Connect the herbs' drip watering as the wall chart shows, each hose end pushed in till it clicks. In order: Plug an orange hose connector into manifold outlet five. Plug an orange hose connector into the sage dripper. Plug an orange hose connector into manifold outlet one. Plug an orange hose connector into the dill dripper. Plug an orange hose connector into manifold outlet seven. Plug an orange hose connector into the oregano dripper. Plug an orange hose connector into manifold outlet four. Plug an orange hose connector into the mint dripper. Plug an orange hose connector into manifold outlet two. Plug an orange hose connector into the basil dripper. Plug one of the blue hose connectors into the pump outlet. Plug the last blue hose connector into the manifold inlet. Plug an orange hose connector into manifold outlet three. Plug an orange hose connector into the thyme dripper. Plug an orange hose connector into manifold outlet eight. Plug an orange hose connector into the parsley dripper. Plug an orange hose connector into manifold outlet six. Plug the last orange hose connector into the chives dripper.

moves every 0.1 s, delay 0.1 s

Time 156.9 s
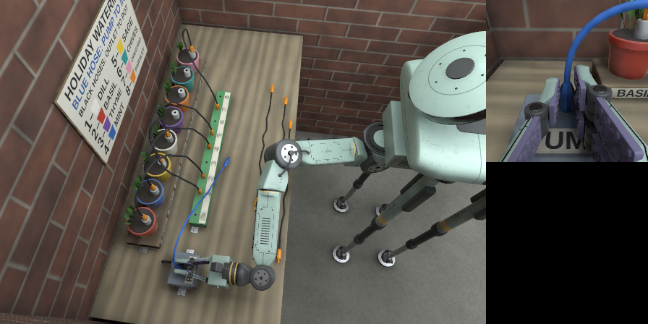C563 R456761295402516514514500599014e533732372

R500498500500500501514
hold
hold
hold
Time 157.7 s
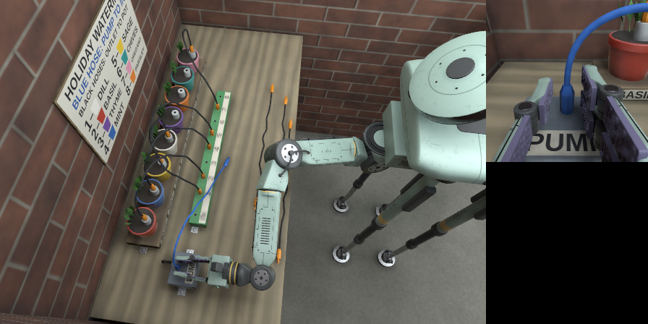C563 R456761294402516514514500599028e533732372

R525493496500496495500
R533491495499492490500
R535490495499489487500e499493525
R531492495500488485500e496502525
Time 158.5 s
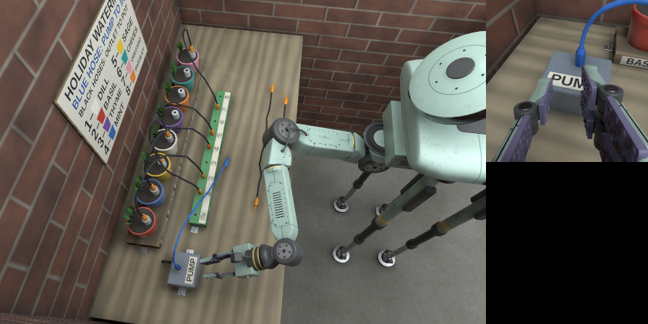C563 R478755293412546489487499599028e532729388

R509500526503488485500
R507501532504488485500
R505501538504487485500
R504501542505487485500
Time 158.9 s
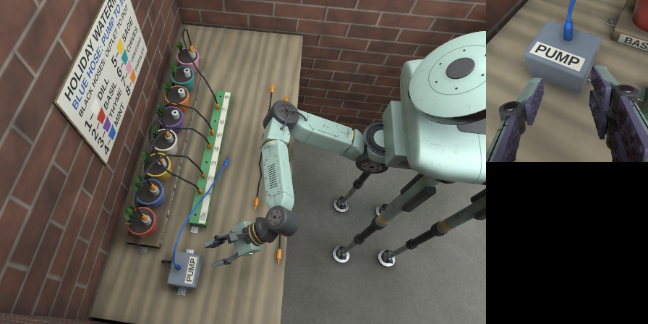C563 R482755305427564477470499595046e533730405

R503502544505488486500
R502503548506488486500
R501503549507488486500
R501503549508488487500
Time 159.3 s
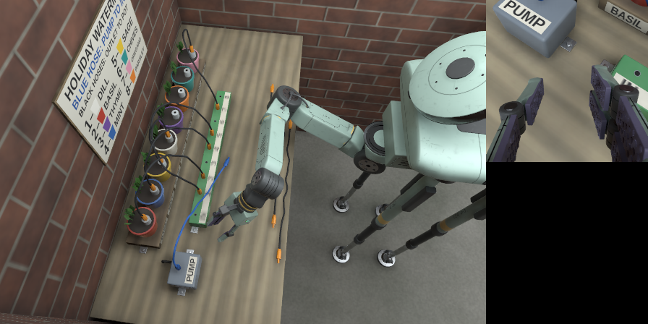C563 R484756324446579471453500588046e537734424

R501503549508487487500
R501503549509488487500e507509518
R501503550510488487500
R501503549510488488500
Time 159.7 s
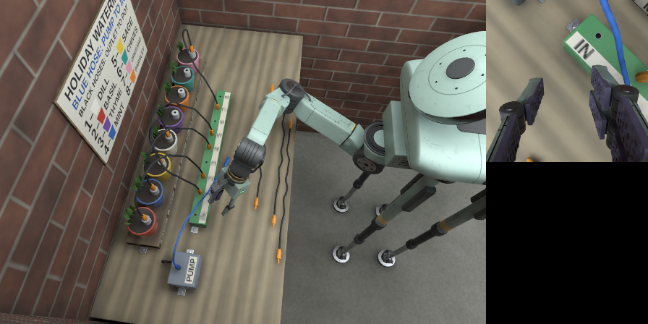C563 R484757345466590473438500578046e542738435

R501503551510488489500
R502503549511488489500e509491509
R501503548512488489500e511483507
R501503547512488490500e509484504
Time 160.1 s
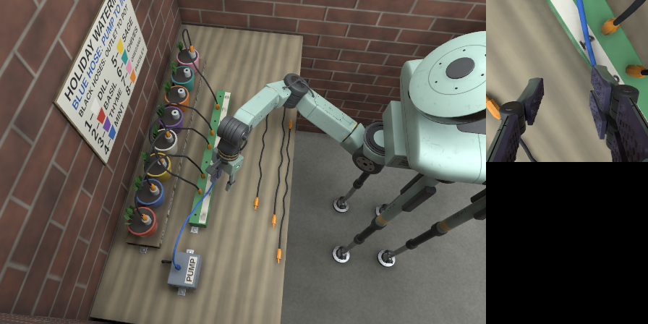C563 R485758366486597483424500565046e545737440

R501504544512488491500e507486502
R501505541513488492500e508482500
R501507534513488493500e505486498
R501509528513488493500
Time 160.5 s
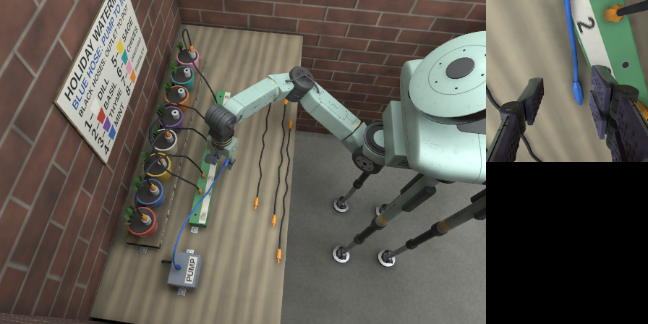C563 R486761386501600502413500549046e549729441

R500510518511491495500
R500510508508494497500
R501506502505496498500
R500503500
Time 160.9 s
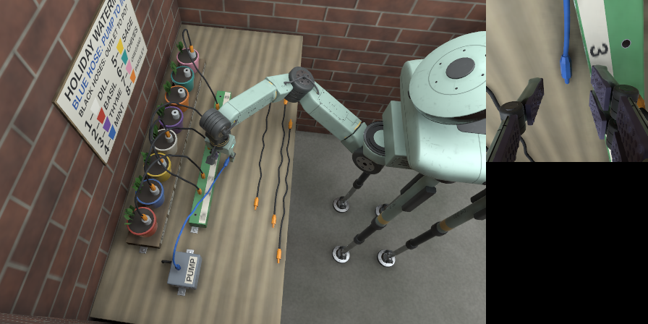C563 R486764391506599513408500540046e548729440

hold
hold
hold
R500504499499500501473
R500508498497499502500
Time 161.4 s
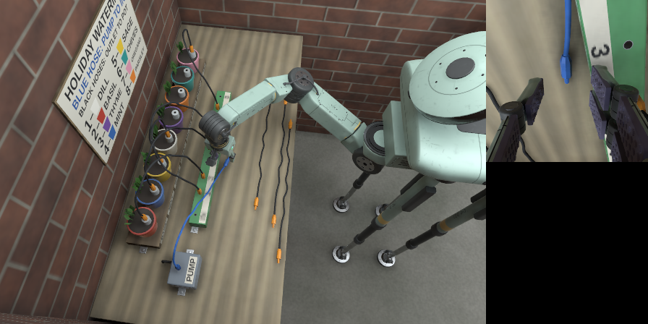C563 R486765391506599514408500539046e548729439

R500514497495498502500
R499518497493498502500e506507512
R499520496494498502500e508502511
R501526495495498501500e505506510
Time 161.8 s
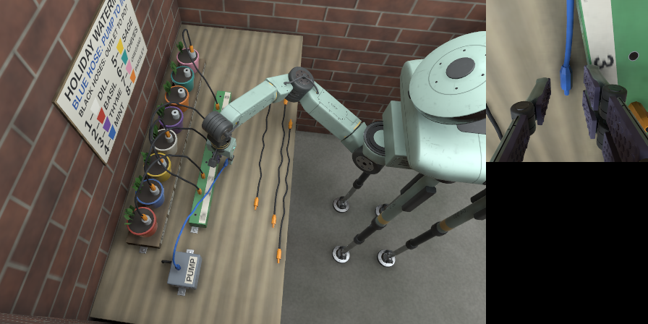C563 R486769390502600508407499537029e550731443

R503529495
R504532494
R503534494
R497503499500500499500
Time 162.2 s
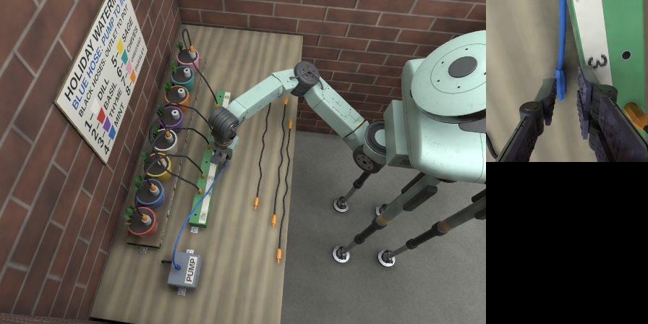C563 R485769391494600503408493537020e553730447

R497503499
hold
hold
hold
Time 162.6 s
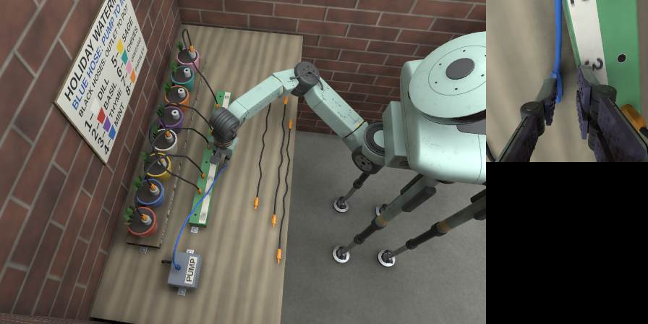C563 R484769390493600503408492538019e553730447

R501503499
R501502500
R500501500
R500500500
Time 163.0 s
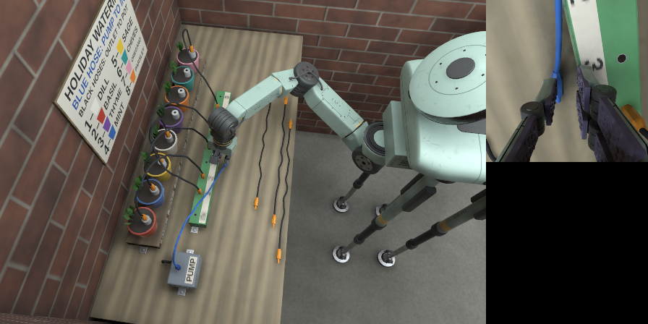C563 R484769390494600503408493538019e553730447

R500498500500499497500
R501494500500499494500
R502492501501497493500
R503494501501495495500
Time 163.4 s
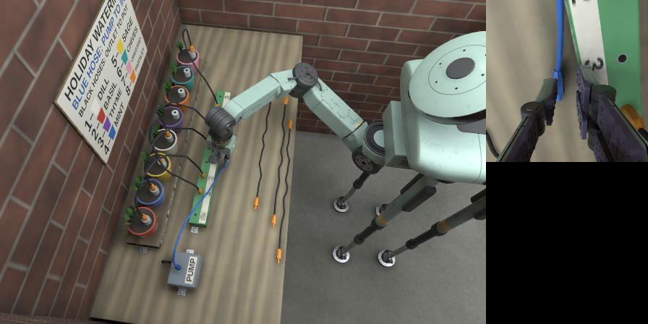C563 R484768390500600503407499536019e551729444

R504498502500493498503
R505499503500490500500
R505499504500489500503
R504499503500492500500
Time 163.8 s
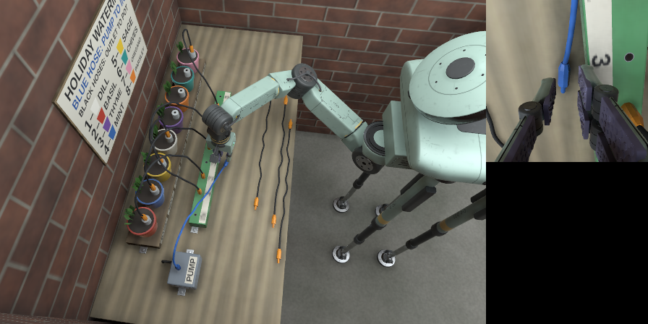C563 R486766391502600504403501525022e552729445

R503500501500495500500
R502500500
R501500500500499500500
hold
